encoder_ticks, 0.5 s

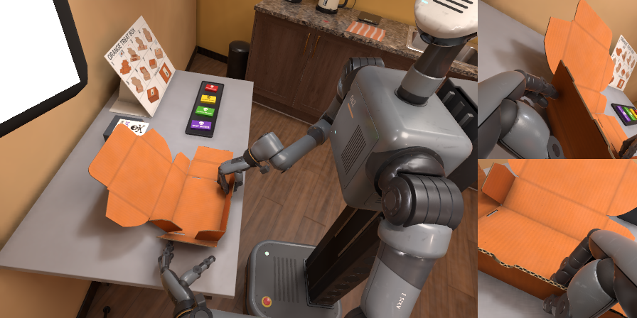R joints -11 29 -47 125 -14 -61 65, 409 -47 33, 5 31 -95, 100 -6 3, 0, tips 16 30 122, 23 42 122, 6 45 122, -13 47 119. L joints -3 35 3 96 105 -70 9, 482 220 92, -27 -93 -26, -96 24 15, 96, tips 17 13 122, 29 -106 123, 6 -107 124, -18 -107 121. Torso joints 713. Base. Camera 417 525 804, -4 -69 -73, -99 -7 12
1927,2372,1508,3473,1894,1349,2788,0,16,30,122,23,42,122,6,45,122,-13,47,119,2019,2444,2086,3141,3241,1249,2156,96,17,13,122,29,-106,123,6,-107,124,-18,-107,121,713,0,0,2048

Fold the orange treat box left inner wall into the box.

1953,2429,1527,3482,1997,1386,2721,0,21,60,109,22,27,113,6,38,119,-13,44,118,1907,2428,2108,3258,3209,1332,2195,96,17,13,122,28,-96,126,6,-108,124,-18,-107,121,713,0,0,2048
